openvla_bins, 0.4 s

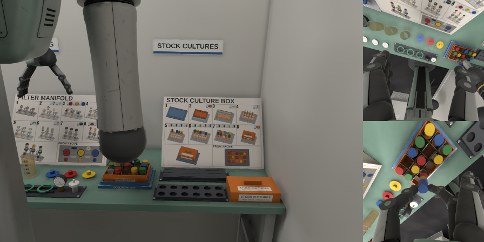R -230 107 933, -1 95 32, 69 24 -68, 18, tips 0 -19 144, 23 84 143, 0 16 146, -23 78 145. L -466 -105 915, -1 95 31, 98 -5 19, 126, tips 0 76 145, 23 -74 147, 0 -74 147, -23 -74 147. Base. Camera 529, 1 -95 -32

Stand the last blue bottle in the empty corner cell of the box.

109 140 133 128 128 128 6 128 128 128 128 128 128 128 128 128 128 128 128 128 128 128 128 128 128 255 128 128 128 128 128 128 128 128 128 128 128 128 128 128 128
